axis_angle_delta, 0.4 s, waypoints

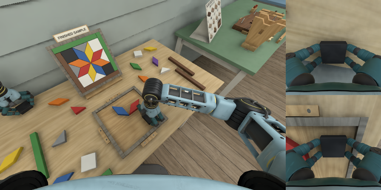R 376 -32 16, 0 0 -100, -76 -65 0, 56, tips 19 -36 120, 19 36 121, -19 36 120, -19 -36 120. L 432 632 8, 0 0 -100, -81 59 0, 54, tips 19 35 117, 19 -35 118, -19 -35 118, -19 35 118. Base. Head 0 55. Camera 126 2 567, 57 0 -82, 0 -100 0

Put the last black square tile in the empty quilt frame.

right position: 0.9 -0.3 2.8; rotation: 0.00 0.00 -1.00 6.1; gripper: 5.8; thumb: 0.0 -0.1 0.2; index: 0.0 0.1 0.1; middle: 0.0 0.2 0.2; ring: 0.0 -0.2 0.2
left position: 0.0 0.0 0.8; gripper: 3.8; thumb: 0.0 -0.7 -0.1; index: 0.0 1.2 -0.2; middle: 0.0 1.3 -0.2; ring: 0.0 -1.2 -0.2
base: 0.0 0.0 0.0
